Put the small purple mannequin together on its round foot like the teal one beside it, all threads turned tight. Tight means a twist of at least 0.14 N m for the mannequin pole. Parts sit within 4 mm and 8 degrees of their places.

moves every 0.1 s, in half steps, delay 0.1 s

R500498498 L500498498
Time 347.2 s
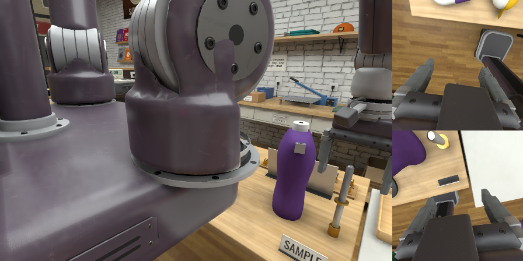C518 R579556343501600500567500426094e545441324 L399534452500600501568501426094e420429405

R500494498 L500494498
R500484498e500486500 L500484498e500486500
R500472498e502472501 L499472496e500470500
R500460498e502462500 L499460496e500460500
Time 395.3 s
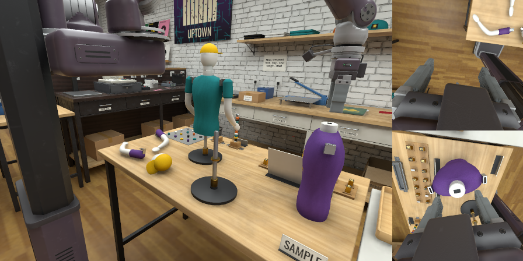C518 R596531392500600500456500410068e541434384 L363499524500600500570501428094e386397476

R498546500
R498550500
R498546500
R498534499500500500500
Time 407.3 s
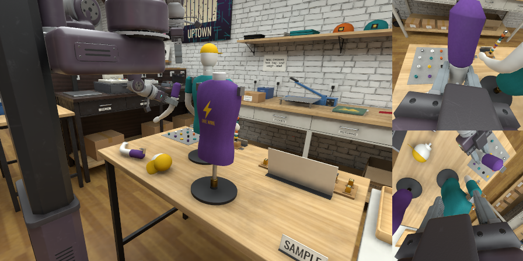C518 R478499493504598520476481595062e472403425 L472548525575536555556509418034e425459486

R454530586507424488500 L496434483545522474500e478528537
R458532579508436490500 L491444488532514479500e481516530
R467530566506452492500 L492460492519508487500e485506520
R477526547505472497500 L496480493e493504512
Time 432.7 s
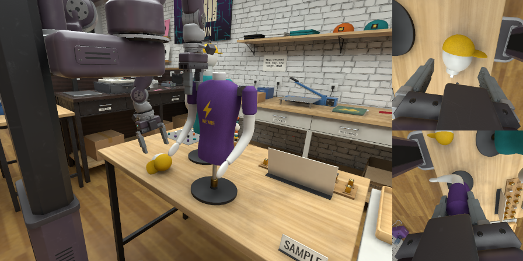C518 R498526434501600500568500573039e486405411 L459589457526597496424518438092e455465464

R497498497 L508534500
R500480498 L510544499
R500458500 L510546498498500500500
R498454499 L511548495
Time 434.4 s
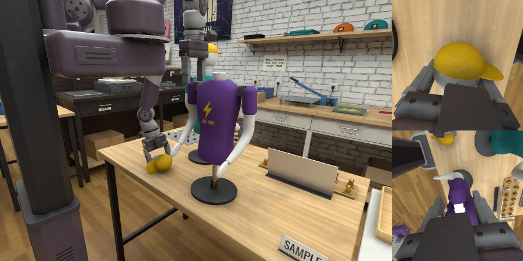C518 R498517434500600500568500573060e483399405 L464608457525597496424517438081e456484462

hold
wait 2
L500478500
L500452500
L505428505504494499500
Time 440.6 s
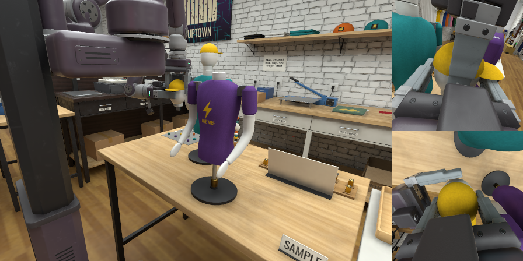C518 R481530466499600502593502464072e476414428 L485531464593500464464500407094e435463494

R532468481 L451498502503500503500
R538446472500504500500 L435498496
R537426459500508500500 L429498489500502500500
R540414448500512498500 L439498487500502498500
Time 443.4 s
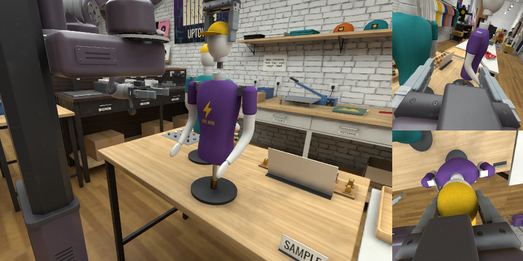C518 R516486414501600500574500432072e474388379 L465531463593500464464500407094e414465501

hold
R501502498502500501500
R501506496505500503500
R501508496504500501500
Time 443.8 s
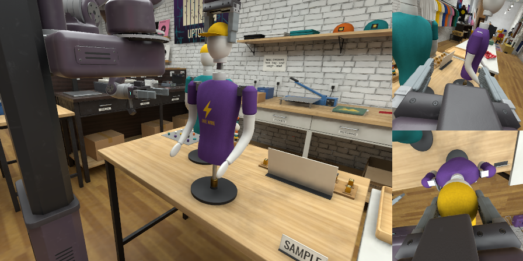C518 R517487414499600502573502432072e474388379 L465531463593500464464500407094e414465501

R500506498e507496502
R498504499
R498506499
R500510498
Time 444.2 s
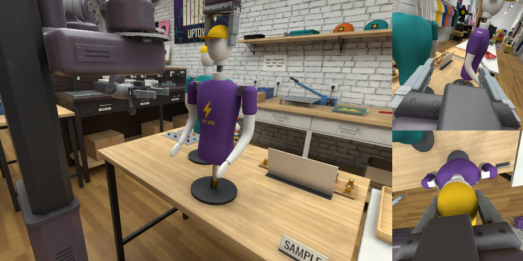C518 R517489414500600503574502432072e475387380 L465531463593500464464500407094e414465501

R500510498
R500512498
R499514496
R500512498
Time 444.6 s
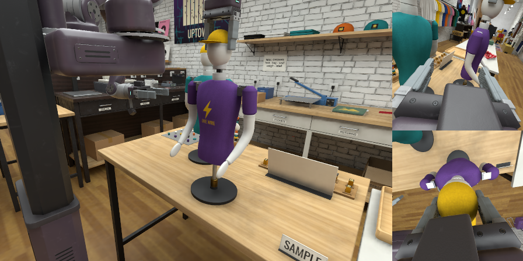C518 R517492414500600503574502432072e477388382 L465531463593500464464500407094e414465501

R498510499
R498506499
R500502498
hold
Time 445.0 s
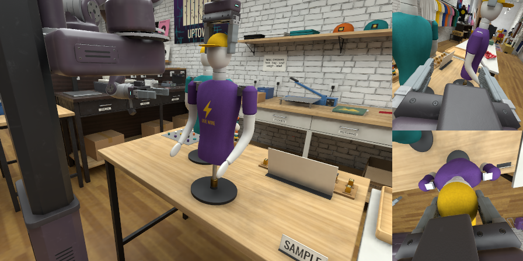C518 R517494414500600502573502432072e478388382 L465531463593500464464500407094e414465501

hold
R500502498500500500516
hold
hold
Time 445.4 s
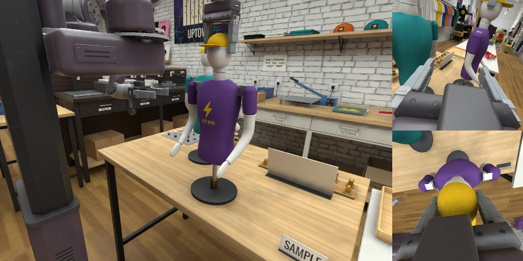C518 R517494414500600502573502432088e478388382 L465531463593500464464500407094e414465501

hold
R500494498
R500476498
R500458500
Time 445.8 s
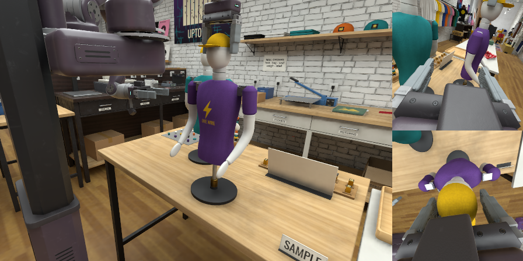C518 R517492414500600502574502432088e477388381 L465531463593500464464500407094e414465501

R512446505500502500500
R527444510500508502500
R557460506499526502500
R581480496498542500500
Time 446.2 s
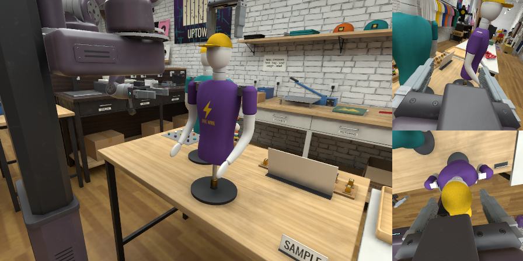C518 R523481415499600502567502426088e477387381 L465531463593500464464500407094e414465501

R582494466498552499500
R570502434498558499500
R549506411498560499500
R532508401498558499500
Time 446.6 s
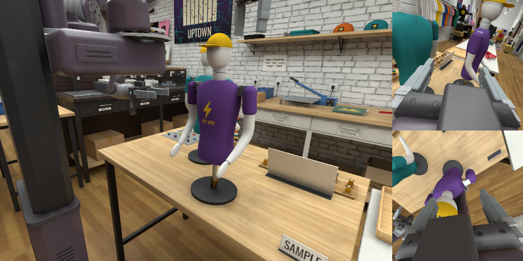C518 R539481404500600501531501405088e484388381 L466531463593500464464500407094e414465501

R521510397496552501500
R516514401496544501500
R511516408498528499500
R506514420498512499500
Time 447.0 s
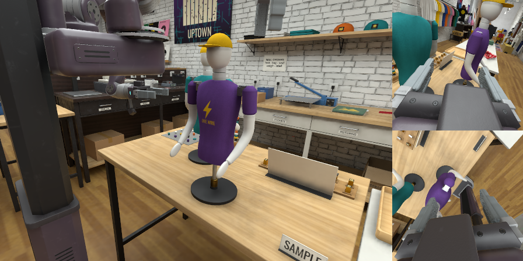C518 R543484383499600501500501400088e486388376 L465531463593500464464500407094e414465501

R498512436
R494512454
R494508475
hold
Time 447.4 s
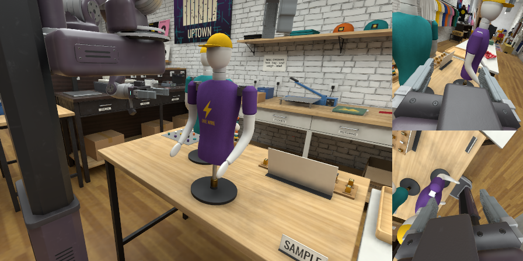C518 R542486373499600500499500400088e487389374 L465531463593500464464500407094e414465501

hold
R500498500
hold
hold
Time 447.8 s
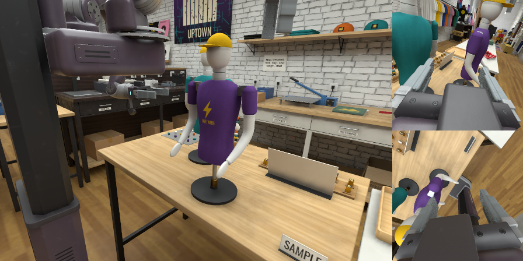C518 R542486373500600500499500400088e487389374 L465531463593500464464500407094e414465501

hold
hold
hold
hold
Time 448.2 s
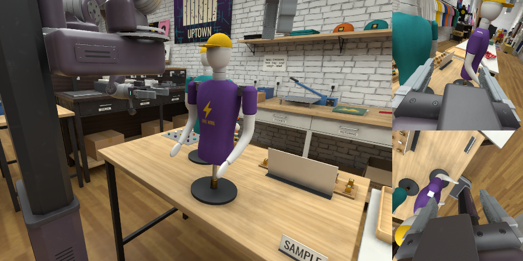C518 R542486373500600500499500400088e487389374 L465531463593500464464500407094e414465501

hold
hold
hold
hold
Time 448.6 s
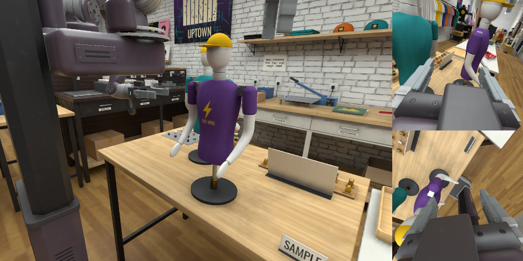C518 R542486373500600500499500400088e487389374 L465531463593500464464500407094e414465501

done
